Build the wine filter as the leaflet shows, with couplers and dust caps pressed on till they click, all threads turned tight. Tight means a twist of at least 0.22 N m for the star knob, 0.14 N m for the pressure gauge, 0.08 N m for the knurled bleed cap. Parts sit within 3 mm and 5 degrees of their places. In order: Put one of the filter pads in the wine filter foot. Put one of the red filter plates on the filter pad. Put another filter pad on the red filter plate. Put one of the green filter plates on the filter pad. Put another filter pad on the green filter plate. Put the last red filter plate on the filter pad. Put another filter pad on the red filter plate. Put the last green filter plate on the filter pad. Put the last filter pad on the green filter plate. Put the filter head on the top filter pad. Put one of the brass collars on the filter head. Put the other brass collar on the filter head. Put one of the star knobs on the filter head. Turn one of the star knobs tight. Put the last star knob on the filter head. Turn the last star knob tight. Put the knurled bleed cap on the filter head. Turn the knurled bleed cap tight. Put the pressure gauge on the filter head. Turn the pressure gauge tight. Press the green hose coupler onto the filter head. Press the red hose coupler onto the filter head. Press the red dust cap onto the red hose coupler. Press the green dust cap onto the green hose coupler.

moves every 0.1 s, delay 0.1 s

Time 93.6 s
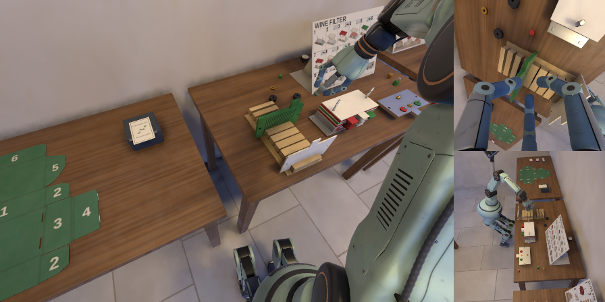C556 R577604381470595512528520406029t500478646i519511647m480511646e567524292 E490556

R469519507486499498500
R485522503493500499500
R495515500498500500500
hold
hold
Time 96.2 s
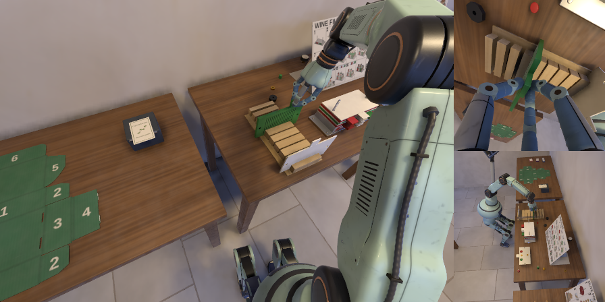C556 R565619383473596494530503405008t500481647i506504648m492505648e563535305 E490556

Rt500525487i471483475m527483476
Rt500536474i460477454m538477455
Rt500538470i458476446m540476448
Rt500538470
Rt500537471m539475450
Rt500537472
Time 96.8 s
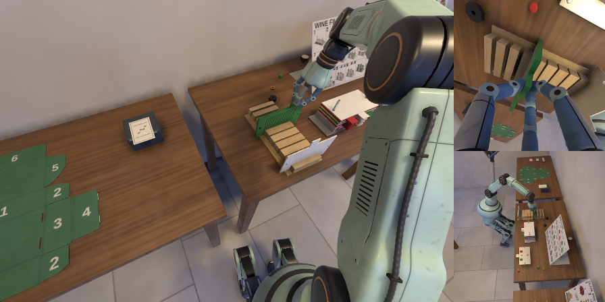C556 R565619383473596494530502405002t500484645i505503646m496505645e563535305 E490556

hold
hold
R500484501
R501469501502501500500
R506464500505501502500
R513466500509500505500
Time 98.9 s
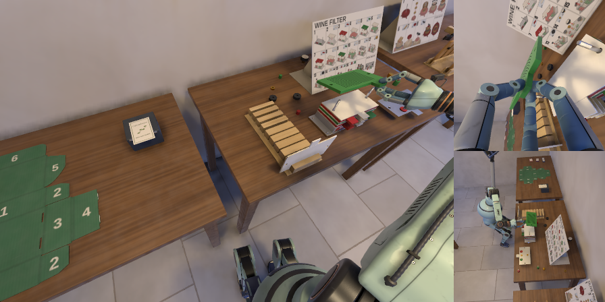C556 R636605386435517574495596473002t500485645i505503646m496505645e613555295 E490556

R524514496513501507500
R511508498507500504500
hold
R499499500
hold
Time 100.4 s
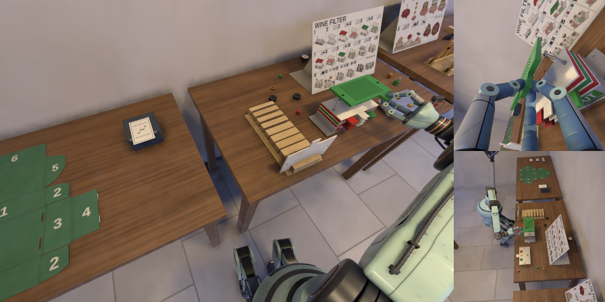C556 R647618385434498575487599491002t500485645i505503646m497505645e624579296 E490556

R500507500
R500506500
R500504500
hold
hold
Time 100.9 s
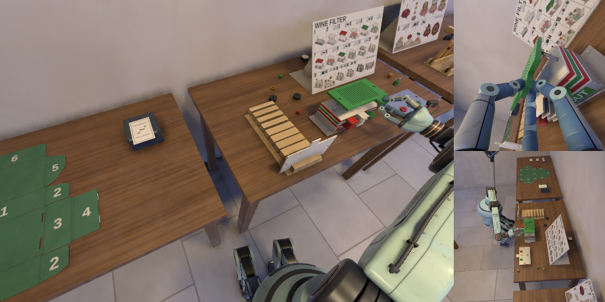C556 R647622385434498575487599491002t500485645i505503646m497505645e625582296 E490556

hold
R500508499499500499500
R501516499
R501516499499500499500
R500513500498500499500
R500510500498501499500
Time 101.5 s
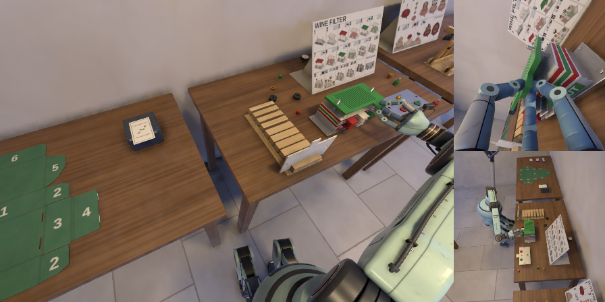C556 R647628384434500575489599490002t500485645i505503646m497505645e625584296 E490556

R500508500
R500504500499500500500
R500501500
hold
hold
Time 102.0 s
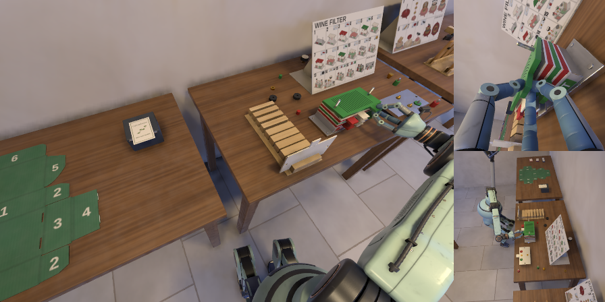C556 R647631385434503575490599487002t500485645i505503646m497505645e625585297 E490556

R500500500500500500500t500520488i473484477m524484479
Rt500499500i499500500m501500500
Rt500498500i502501500m498501500
Rt500497500i503502500m497502500
Rt500497499i502501499m498501499
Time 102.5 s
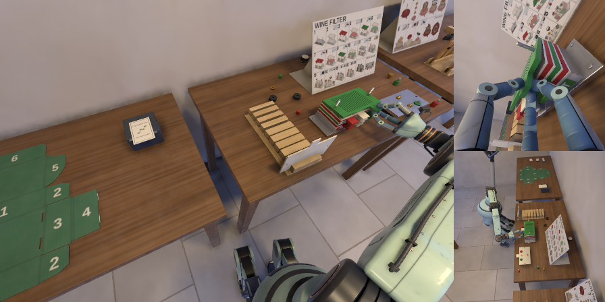C556 R647631385434504575491599487008t500482646i508505647m494507646e625585297 E490556

hold
Rt500501500m499500500
Rt500504500i501500500m499500500
R501500497501500499500t500506500
R503501492504500496500t500504500m499500500
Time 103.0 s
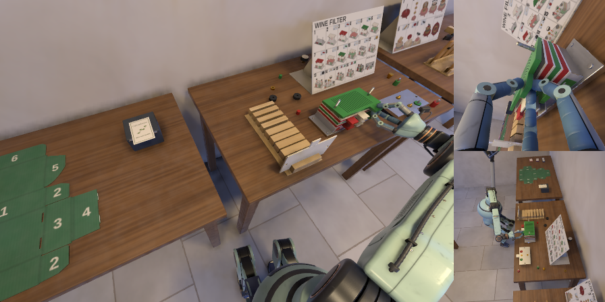C556 R647631385434503575491599487010t500482645i509506647m493508646e625586297 E490556

R505502488506499494500t500503500
R506502488506499493500m499499499
R507499486504500494500t500502499
R508493483501500495500
R504480485494501494500t500499500i500499499m499501501
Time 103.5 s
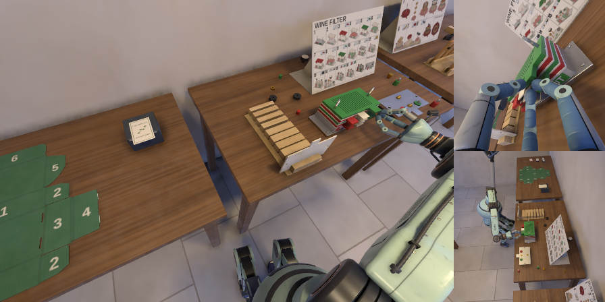C556 R650631378434504575501600495009t500486645i510506647m492507645e627584294 E490556

R497463490486502490500t500497501i506503500m494502501
R484455491480503487500m494502501
R468458486478503485500t500497501m494501501
R456465481477503485500
R451470479478503486500
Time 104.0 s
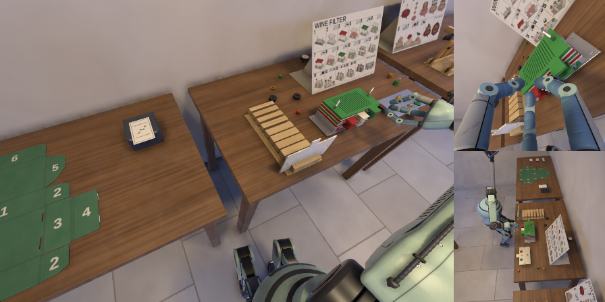C556 R642613370443540572521592466019t500482646i516509647m485509646e615550289 E490556

R448472478478503486500
R447476477477503486500
R446481477477503485500
R445486478478503485500
R446492478478503487500
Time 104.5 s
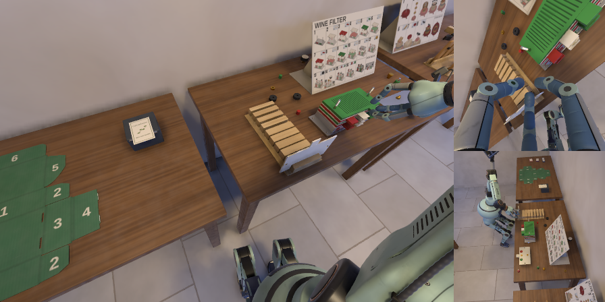C556 R613601357464579550539561431020t500482646i516509647m484509646e578518277 E490556

R447498478479503488500
R448503479479502487500
R447507479480502487500
R449510480481503489500
R451511480482503489500
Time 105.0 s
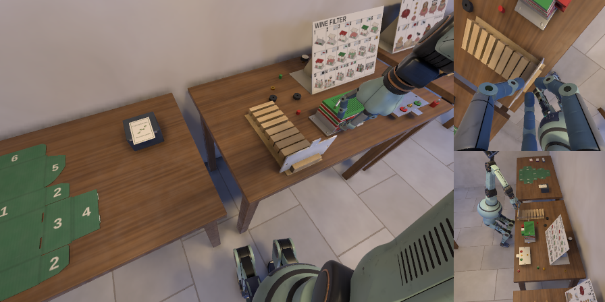C556 R585603343488598517545520413020t500482646i516509647m484509646e555509263 E490556

R462515485486502491500
R479520491491502495500
R492518497
R498509499
hold
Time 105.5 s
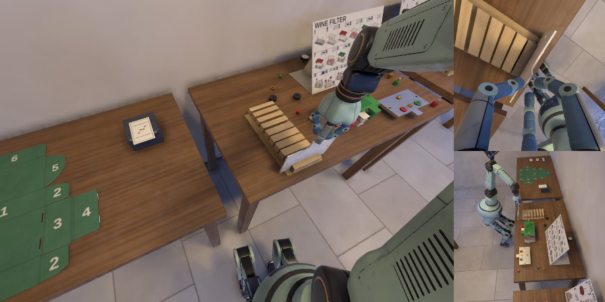C556 R571611337500600499543499410020t500482646i516509647m484509646e552509262 E490556

hold
hold
R500508501
R500516501
R500517501
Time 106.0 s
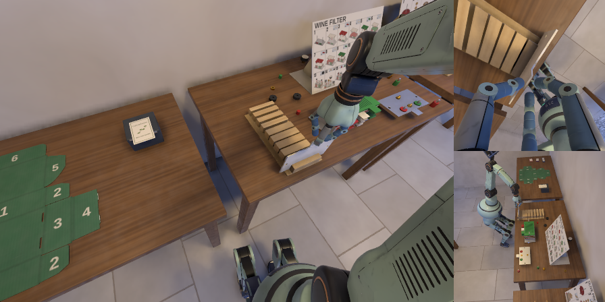C556 R571614337500600499543499410020t500482646i516509647m484509646e553509263 E490556

R500514500
R499509499
hold
hold
Rt500504500i495497499m504498500
hold
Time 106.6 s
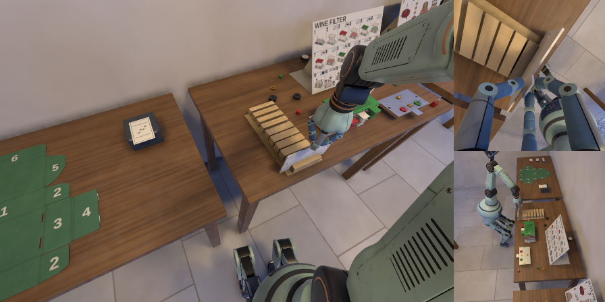C556 R571619337500600499543499410020t500482646i516509647m484509646e553510266 E490556

Rt500504500i495497500m504498500
Rt500504500i496498500m504497500
Rt500504500i496498500m504497500
Rt500504500i496498500m504497500
Rt500499500i496497500m503499500
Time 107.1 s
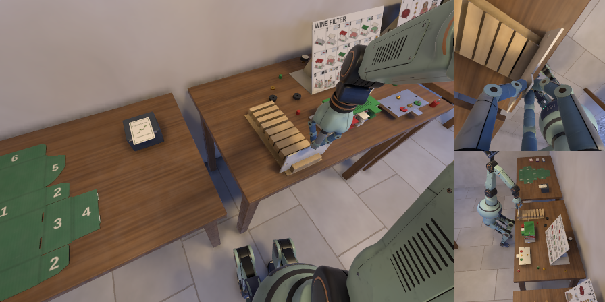C556 R571619337500600499543499410008t500488647i510506647m490506647e553510266 E490556

Rt500499500i495497500m500500499
Rt500508496i491494494m509494494
Rt500524486i474484477m527484478
Rt500536473i463478456m539478458
Rt500538469i461476450m540477452
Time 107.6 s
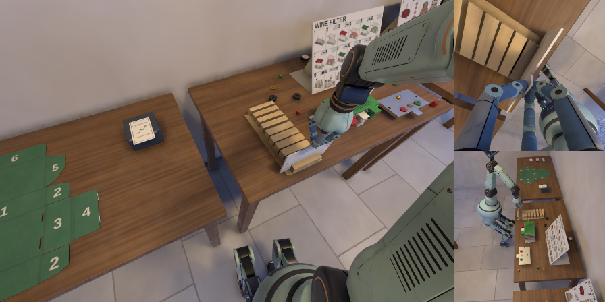C556 R571619337500600499543499410000t500489646i505504646m494504645e553510266 E490556

hold
Rt500536470
hold
hold
R500485501
R501470501
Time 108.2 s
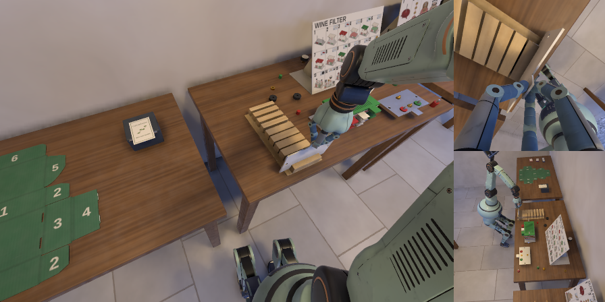C556 R571618337500600499543499410000t500491645i504504645m495504644e553510266 E490556

R503462500502500500500
R508458500505500502500
R518460501511500505500
R529461504517500508500
R536468507519500510500
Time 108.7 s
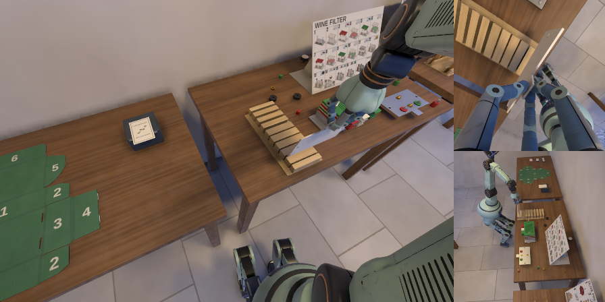C556 R577597338494599512542513410000t500491645i504504645m495504644e551507255 E490556

R540474510521500510500
R543480514522500509500
R545487517522500509500
R546495521522500510500
R546501524522500510500
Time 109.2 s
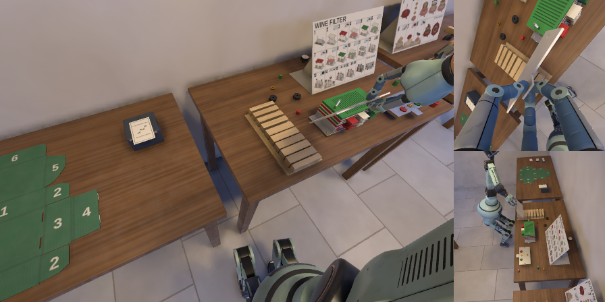C556 R599585347476583549535555424000t500491645i504504645m495504644e553507257 E490556

R543508525522500510500
R540515527523500510500
R537523528523500510500
R533528528523501510500
R528533528523501510500
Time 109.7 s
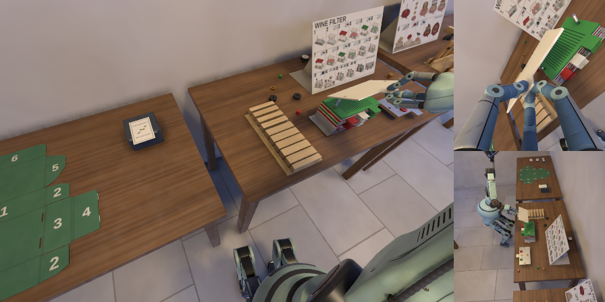C556 R622591362462550578521586455000t500491645i504504645m495504644e577515272 E490556

R524537528522500510500
R519540526522500510500
R514540523521500510500
R510534518516500508500
R507527514511500505500
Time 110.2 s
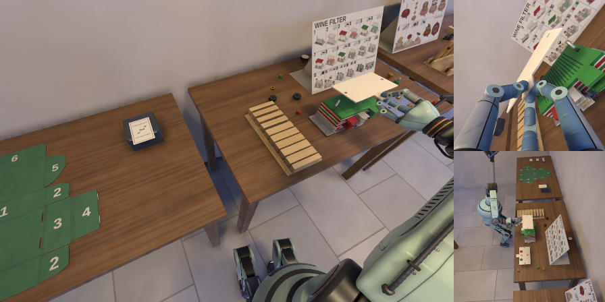C556 R633610376457509590504600492000t500491645i504504645m495504644e604539289 E490556

R503515507506501503500
hold
hold
hold
hold
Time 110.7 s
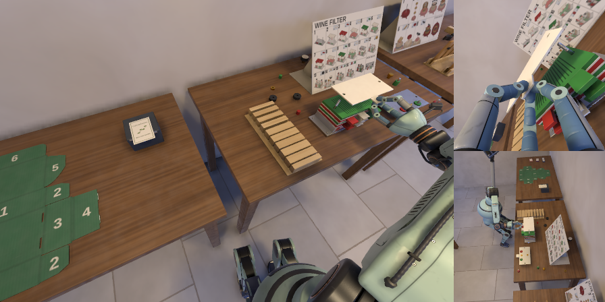C556 R635615379458500591500600500000t500491645i504504645m495504644e610550294 E490556

R499508501499499500500
R498515501
R499514501499499500500
R500511501
R500509500
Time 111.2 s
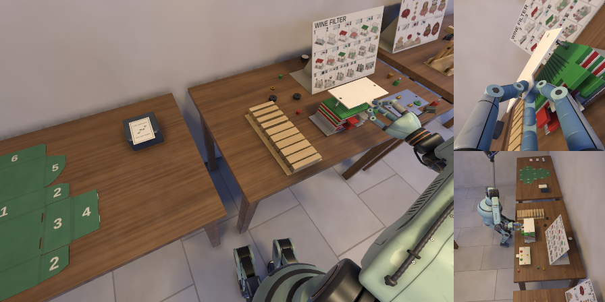C556 R634620379457502590500600498000t500491645i504504645m495504644e611552295 E490556

R500507500
R500504500
Ri461476451
hold
hold
R501505500497500498500
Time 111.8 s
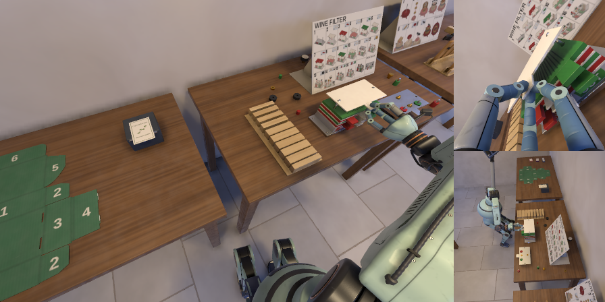C556 R634622379457502590500600498000t500491645i504504645m495504644e612554296 E490556

R501511500494500497500
R501511500494500497500
R500509500495500498500
R500505500
hold
